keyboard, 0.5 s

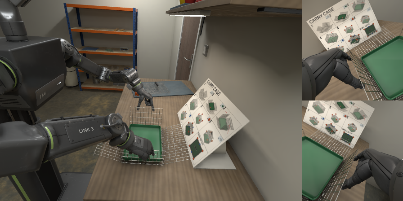R -7 457 402, 1 96 28, 100 0 -2, 51, tips 12 -4 105, 12 82 106, 5 37 63, -8 34 55, -18 33 50. L -1 458 715, -1 96 -27, -100 0 2, 50, tips 12 4 105, 12 -82 106, 5 -36 63, -9 -34 56, -18 -33 50. Base. Camera 1409, 3 49 87, 100 -6 0

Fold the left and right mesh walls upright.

R> d1 r3 w20 k3 x22 thumb 0 9 1 index 0 -10 1 middle 0 0 -4 ring 0 0 -4 little 0 0 -4 L> a1 r3 s19 i3 x21 thumb 1 -13 1 index 1 12 2 middle 0 0 -6 ring 0 0 -3 little 1 0 -4
